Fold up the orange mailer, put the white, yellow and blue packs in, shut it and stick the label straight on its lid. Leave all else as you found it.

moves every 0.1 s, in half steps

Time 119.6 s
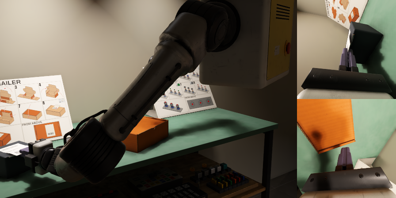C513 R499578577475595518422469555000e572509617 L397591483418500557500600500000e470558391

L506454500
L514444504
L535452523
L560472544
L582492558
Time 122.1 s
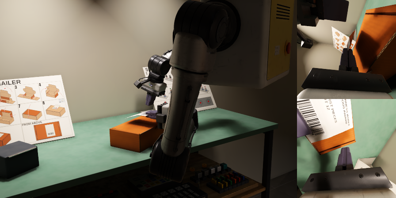C513 R499578577475595518422469555000e572509617 L498582553418500557500600500000e512589448

hold
hold
hold
R482506489501500502500 L501508502499498498500
R460514475504498505500 L503516503497498497500
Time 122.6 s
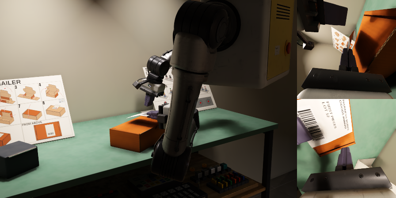C513 R496579576474595518422468554000e570510616 L499583553417501556501600499000e513589449

R435526456504494507500 L505526503496496493500
R420538448504494507500e418526461 L507534502494494489500
R436552458504496507500 L507530502495494491500
R463558476 L505520503496496495500
R486548490 L503510501497498497500
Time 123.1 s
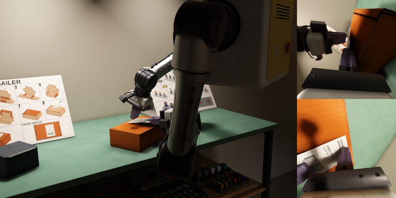C513 R482590566469593520422463551000e554518608 L500589554416508553507600496000e518589451

R497528497 L503504501499500498510
R500512500 L498500501500500500500
hold
R501506502 L500500500
hold
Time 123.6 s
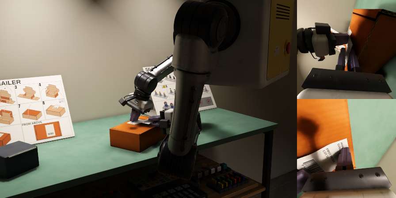C513 R481593566469593520422463551000e553520607 L500590554415509553508600495010e518589451

hold
hold
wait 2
L500496500501500504500
L502494499504500505500
L509494495504500505500
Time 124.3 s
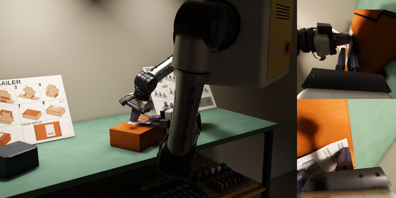C513 R481593566469593520422463550000e553520607 L500589554415506553505600497010e518589451

L521494487
L540490474
R501504502 L558482465500500500540e524508477
R504496499 L573468453499500498540e533508473
R511486494 L577452452497500497540e541506472
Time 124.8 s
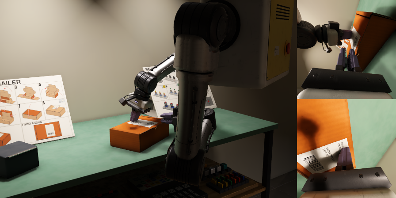C513 R482592565469593520422463551000e553520607 L514583545415507553506600497010e523591446

R530486482 L565454460497500497540
R546494473 L544462473500500500540
R539512477 L521480487501500502540
R519522488 L505492496500498500532
R507520496
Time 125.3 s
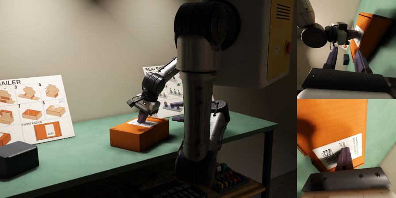C513 R490593561468593520422462550000e556522608 L523576540415508552507600496050e530591443

hold
R505498496
R512488492
R530486482
R546494473e508500504
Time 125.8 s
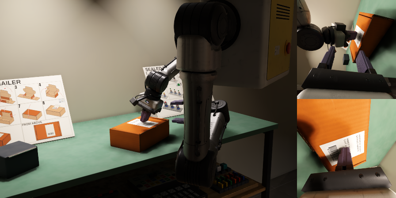C513 R494591558469593520422463551000e557522608 L522577540415508552507600496060e530591443

R538510475
R520520485
R506518494
hold
R503490501
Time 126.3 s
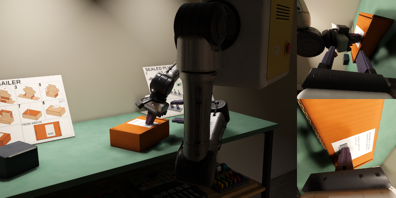C513 R498593555468593520422462550000e558523608 L522576540415508552507600496060e530591443

R505468509499498498540
R517442532499498498540 L500500500
R529428558497500497540
R540428580496502495540
R545438587496500493540e593434540
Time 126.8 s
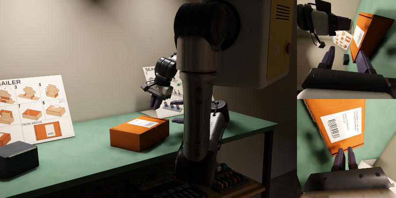C513 R505577569471594518421466551015e570512616 L522577540415508552507600496060e530591443

R540454571496500493539
R525470546
R511486522499500498500
hold
hold
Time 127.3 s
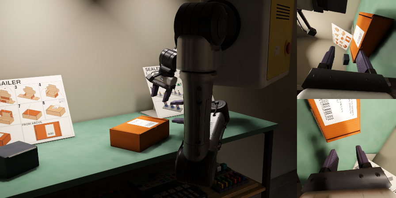C513 R510572577474595516420469551050e582505620 L522577540415508552507600496060e530591443

R500500500
hold
hold
hold
hold
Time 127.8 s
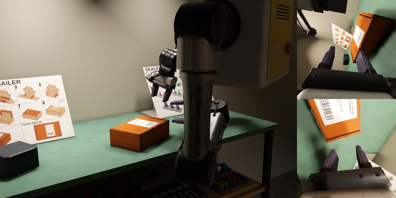C513 R510572577474595517420469551050e582505620 L522577540415508552507600496060e530591443

hold
hold
hold
hold
hold
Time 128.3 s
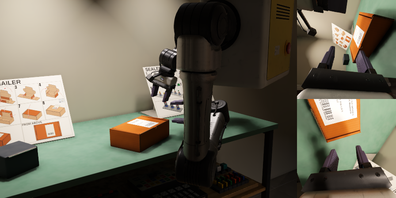C513 R510572577474595517420469551050e582505620 L522577540415508552507600496060e530591443

done
